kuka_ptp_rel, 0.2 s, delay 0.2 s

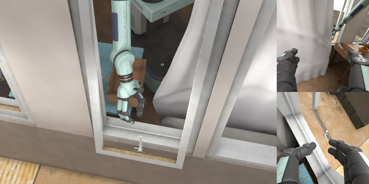R joints 34 34 -10 96 38 13 -13, 620 -649 178, 53 -14 -84, 19 -94 27, 38, tips 0 -33 177, 15 28 178, -15 28 178. L joints 1 33 -13 143 82 73 -101, 476 32 297, 39 -88 -27, -88 -44 19, 152, tips 0 92 177, 15 -91 178, -15 -91 178. Torso joints 365. Camera 1337 -1118 1642, -46 32 -83, 55 83 1

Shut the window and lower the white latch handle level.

R: PTP_REL {A1 -0.39, A2 0.49, A3 -0.19, A4 -0.26, A5 0.75, A6 -0.98, A7 0.84}
R: GRIP(27.3)
R: SET_thumb({thumb_x 0.0, thumb_y -2.5, thumb_z 2.0})
R: SET_index({index_x 0.0, index_y 4.8, index_z 1.2})
R: SET_middle({middle_x 0.0, middle_y 4.8, middle_z 1.2})
